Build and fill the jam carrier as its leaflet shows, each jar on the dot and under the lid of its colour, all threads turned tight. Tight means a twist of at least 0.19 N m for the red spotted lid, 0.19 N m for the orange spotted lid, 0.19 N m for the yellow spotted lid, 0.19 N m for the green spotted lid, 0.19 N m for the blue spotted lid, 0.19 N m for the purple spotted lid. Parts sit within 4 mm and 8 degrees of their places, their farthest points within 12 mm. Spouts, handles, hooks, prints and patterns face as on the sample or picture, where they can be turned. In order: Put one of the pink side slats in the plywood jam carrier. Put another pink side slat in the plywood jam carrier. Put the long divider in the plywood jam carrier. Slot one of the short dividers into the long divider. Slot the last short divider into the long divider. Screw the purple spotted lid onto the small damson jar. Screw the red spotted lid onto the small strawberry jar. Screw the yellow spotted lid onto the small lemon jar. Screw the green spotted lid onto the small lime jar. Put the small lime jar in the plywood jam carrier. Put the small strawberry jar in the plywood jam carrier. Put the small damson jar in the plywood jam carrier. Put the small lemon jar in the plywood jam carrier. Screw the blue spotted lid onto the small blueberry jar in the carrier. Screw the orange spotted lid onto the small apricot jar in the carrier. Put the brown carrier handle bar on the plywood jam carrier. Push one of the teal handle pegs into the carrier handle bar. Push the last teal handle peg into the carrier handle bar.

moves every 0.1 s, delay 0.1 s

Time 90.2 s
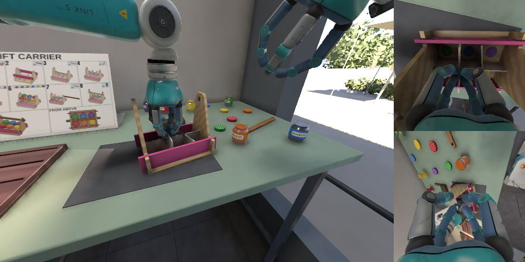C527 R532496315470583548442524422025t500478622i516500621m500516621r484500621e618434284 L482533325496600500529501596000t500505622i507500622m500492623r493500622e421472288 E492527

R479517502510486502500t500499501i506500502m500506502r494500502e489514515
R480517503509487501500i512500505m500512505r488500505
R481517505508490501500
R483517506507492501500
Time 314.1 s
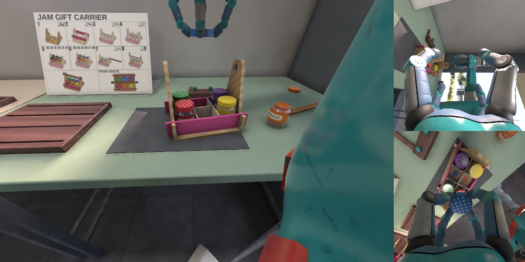C538 R503495328499600500494500400035t500477622i527500622m500525622r478500621e568457354 L445487285552500586440429536091t500553623i552500623m500448623r447500623e414528179 E451538

Rm503457467 B532500502
Rm503457467 B544501506
Rm503457467 B551501507
Rt501531480m503457467 B554501507
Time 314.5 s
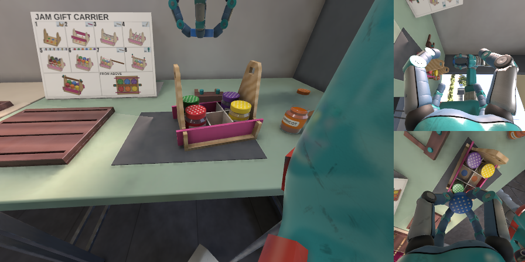C538 R503495328499600500494500400035t500477622i527500622m500525622r478500621e568457354 L445487285551500586440429536091t500553623i552500623m500448623r447500623e414528179 E451538

Rt501531480m503457467r539500471 B553502507
Rt501531480m503457467 B546502507
Rm503457467 B535502505
Rt501531480i455500463m503457467 B520502502
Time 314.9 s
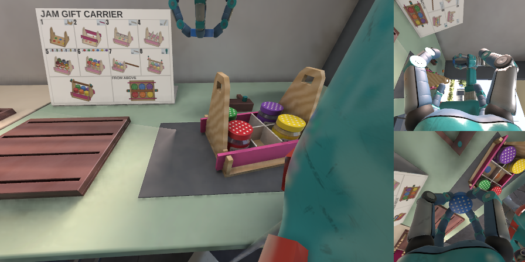C538 R503495328500600500494500400035t500477622i527500622m500525622r478500621e569457353 L445487285552500586439429537091t500553623i552500623m500448623r447500623e415528179 E451538

Rt501531480m504457467 B507502498
Rm504457466 B501503489
Rm504457466r538500471 B500503477
Rt501531480m504457467 B500502463
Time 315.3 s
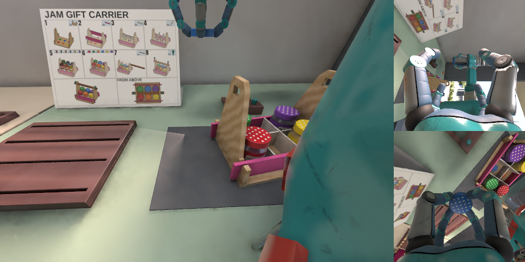C538 R503495328499600500494500400035t500477622i527500622m500525622r478500621e568457354 L445487285552500586440429536091t500553623i552500623m500448623r447500623e414529179 E451538

Rt501531480m504457467 B499501452
Rt501531480m504457467r538500472 L501499500 B499500446
R501499500t501531480m504457467 L501499501 B499498440
Rt501531480m504457467 B500497432
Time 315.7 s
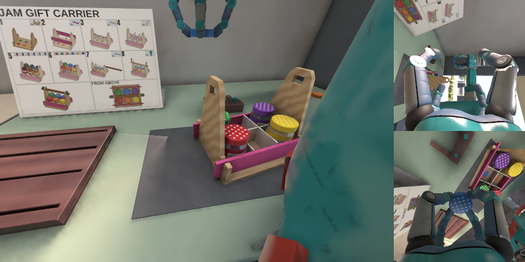C538 R503495328499600500494500400035t500477622i527500622m500525622r478500621e568457354 L445487285552500586440429536091t500553623i552500623m500448623r447500623e414529179 E451538

R501499500500501500500t501531480m504457467 B500495426
Rt501531480m504457467 B500493424
Rt501531480m504457466 B501491424
Rt501531480m504457466 B501488424
